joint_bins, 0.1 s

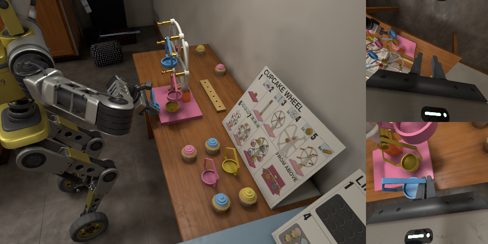R joints 91 63 -118 138 -153 73 -73, 407 -237 87, 63 -9 -77, -24 -97 -9, 2. L joints 140 67 -98 122 -53 91 -128, 318 202 372, 18 -29 -94, 18 95 -26, 24. Torso joints 339. Base. Camera 117 -960 768, 36 62 -70, 86 -50 0

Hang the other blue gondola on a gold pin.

126 107 134 120 135 140 134 0 128 128 128 128 128 128 128 55 128 128 128 128
